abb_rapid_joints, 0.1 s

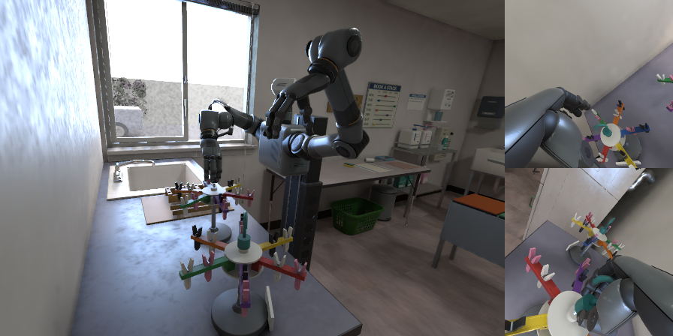R joints 112 19 -83 78 113 -46 1, 512 268 244, 1 3 -100, 20 98 3, 20, tips 16 28 123, 25 65 125, 6 66 124, -14 59 121. L joints 28 100 19 74 94 -101 -5, 439 606 459, 0 0 -100, -100 0 0, 96, tips 17 13 122, 29 -106 123, 6 -107 125, -18 -107 121. Torso joints 651. Base. Camera 781 1092 535, -44 -86 -28, -90 44 6
T_ROB_R: MoveAbsJ [112.1,19.1,-83.1,77.9,112.5,-46.0,1.3], vmax, fine, tool0;
T_ROB_R: g_MoveTo 20.2;
T_ROB_R: Set_thumb [16.5,28.4,122.8];
T_ROB_R: Set_index [25.1,64.5,124.9];
T_ROB_R: Set_middle [5.6,65.8,124.5];
T_ROB_R: Set_ring [-13.6,58.5,121.3];
T_ROB_L: MoveAbsJ [28.2,100.5,19.2,74.3,94.3,-100.9,-5.2], vmax, fine, tool0;
T_ROB_L: g_MoveTo 96.0;
T_ROB_L: Set_thumb [16.9,12.6,122.0];
T_ROB_L: Set_index [29.1,-106.0,123.5];
T_ROB_L: Set_middle [5.6,-106.9,124.6];
T_ROB_L: Set_ring [-18.0,-107.0,121.0];
Set_torso [650.9];
Set_base [0.0,0.0,0.0];

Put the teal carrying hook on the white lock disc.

T_ROB_R: MoveAbsJ [111.8,20.0,-83.8,79.5,111.9,-44.4,3.1], vmax, fine, tool0;
T_ROB_R: g_MoveTo 5.3;
T_ROB_R: Set_thumb [19.7,51.2,115.1];
T_ROB_R: Set_index [24.1,48.4,119.6];
T_ROB_R: Set_middle [5.6,58.4,121.4];
T_ROB_R: Set_ring [-13.7,58.5,121.3];
T_ROB_L: MoveAbsJ [28.1,100.4,19.3,74.3,94.2,-100.9,-5.2], vmax, fine, tool0;
